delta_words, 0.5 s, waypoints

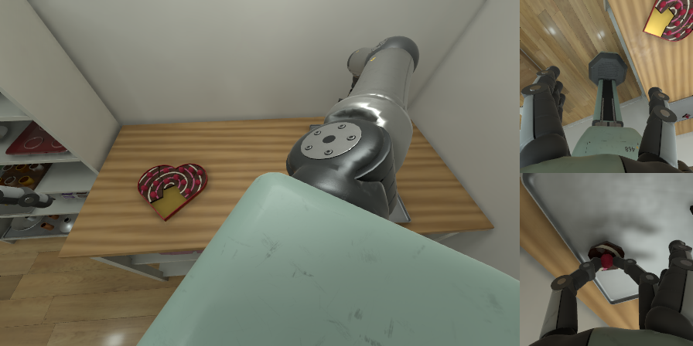R 381 621 703, 0 100 -1, -32 -1 -95, 14, tips 0 -16 145, 23 91 138, 0 16 147, -23 92 138. L -334 236 60, 0 100 0, 50 0 87, 126, tips 0 76 145, 23 -74 147, 0 -74 147, -23 -74 147. Base. Head -60 54. Camera 1461, 0 82 58, 100 0 0

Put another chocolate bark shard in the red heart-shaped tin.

R left 73 up 42 near 36 close 14t500504498i500496503m500493498r500502499 L near 1 tipaway 0 B500500500 E501500
